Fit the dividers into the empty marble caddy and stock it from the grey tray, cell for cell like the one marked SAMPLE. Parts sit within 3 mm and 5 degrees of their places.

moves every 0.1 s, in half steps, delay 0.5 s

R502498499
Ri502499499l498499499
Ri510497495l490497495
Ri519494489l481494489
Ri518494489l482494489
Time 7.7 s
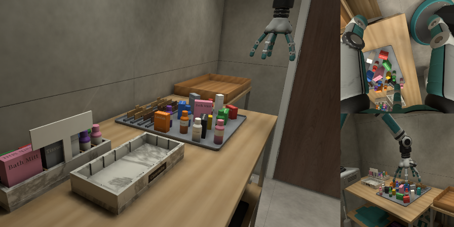C519 R613517504500600500482500402158t500410647i585472647m553573647r447573647l415472647e649382443

Ri516495489l484495489
Ri512496491l488496491
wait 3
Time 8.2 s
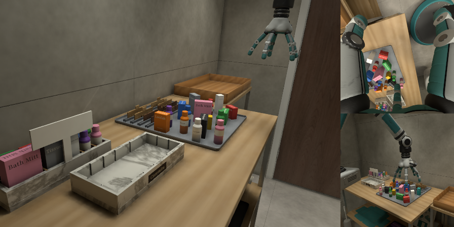C519 R613517504500600500482500402158t500410647i601467638m553573647r447573647l399467638e649382443

R500498500t500504500m498497500r502497500
R500496500t500507500m496494500r504494500
R500496498t500510500m494492500r506492500
Rt500510500m494492500r506492500
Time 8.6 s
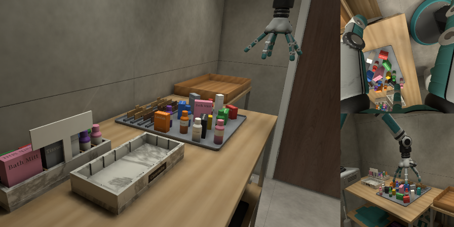C519 R613517504500600500482500402158t500410647i613463629m553573647r447573647l387463629e649382443

R502498499t500509500m494492500r506492500
Rt500507500m494492500r506492500
Rt500505500m494491500r506491500
Rt500505500m494491500r506491500
R502498499t500506500m494491500r506491500
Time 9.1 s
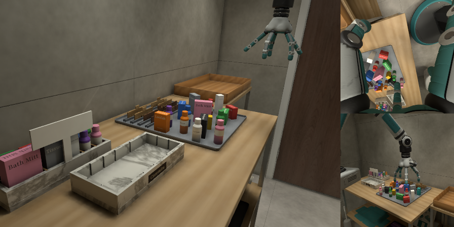C519 R612517504500600500482500402142t500421647i613463629m546564647r454564647l387463629e649382443

Rt500507500m493491500r507491500
Rt500508500m493491500r507491500
Rt500508500m493491500r507491500
Rt500508500m493491500r507491500
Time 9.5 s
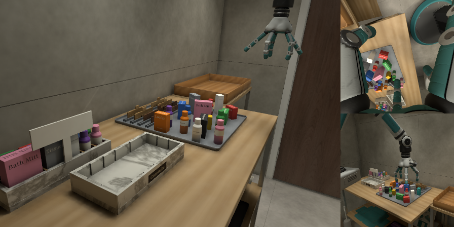C519 R612517504500600500482500402120t500429647i613463629m539554647r461554647l387463629e649382443

Rt500508500m493491500r507491500
Rt500509500m493490500r507490500
Rt500510500m493490500r507490500 B503504497
Rt500510500m493490500r507490500 B510514490
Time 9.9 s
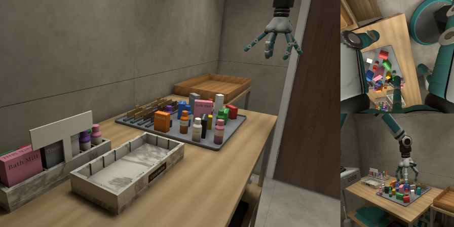C519 R613517504500600500482500402096t500439647i613463629m531543647r469543647l387463629e649382442

R499498496t500511500m493491500r507491500 B519526482
Rt500511499m493491499r507491499 B527536475
Rt500511499m493490499r507490499 B532543471
Rt500511500m493490500r507490500 B534546468
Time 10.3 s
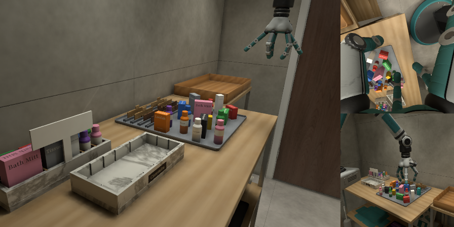C519 R613517504500600500482500402070t500450647i613463629m523532647r477532647l387463629e649382442

Rt500511500m496494500r504494500 B534545468
Rt500511501m497496500r503496500 B530540471
Rt500511500m498497499r502497499 B524532477
Rt500511500 B516521485
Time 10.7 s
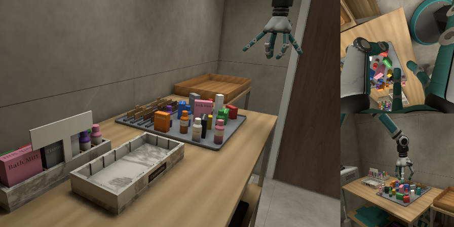C519 R606517496500600500475500403043t500463646i613463629m515521647r485521647l387463629e638382432

Rt500503498i499500500m497496498r503496498l501500500 B507509493
Rt500501500i500500499m500499500r500499500l500500499
Rt500501500i501500500l499500500
Rt500507497i499501501m498497498r502497498l501501501
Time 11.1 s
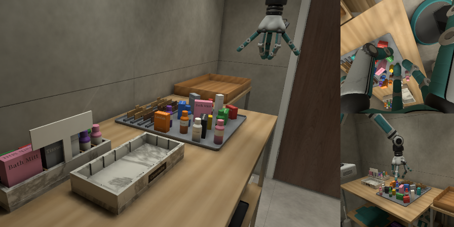C519 R597517488500600500467500406023t500477647i613463629m510514647r490514647l387463629e625382422

Rt500501500i501500500m500500501r500500501l499500500
Rt500501500m499500500r501500500
Rt500503498i498501502m498497498r502497498l502501502
Rt500499501i499500500m500501500r500501500l501500500
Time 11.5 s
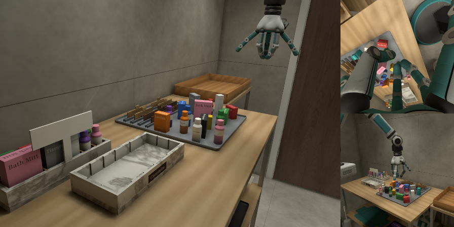C519 R598517488500600500465500406017t500482647i612463629m509512646r491512646l388463629e623382420

Rt500499501
Rt500498502
Rm501501501r499501501
R500504498i500500501l500500501e500506500
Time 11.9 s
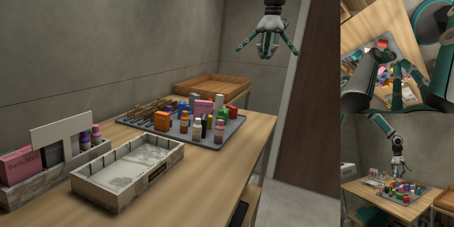C519 R597517487500600500465500406012t500485645i613464629m508511646r492511646l387464629e623382420

R500516498i500500501l500500501e500518500
R502530499i500500501l500500501e500532500
R502542499e500540502
R500550498e498544508
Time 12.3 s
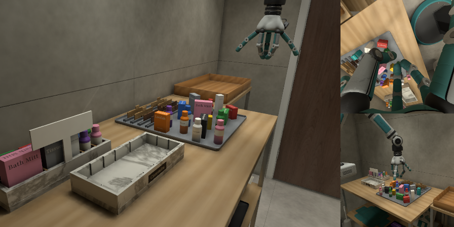C519 R597517487500600500465500406014t500484646i612464629m509512646r491512646l388464629e623382420

R500546500i501500499l499500499e499542506
R500538500e500540500
R502536499e500540498
R502538499e500540498
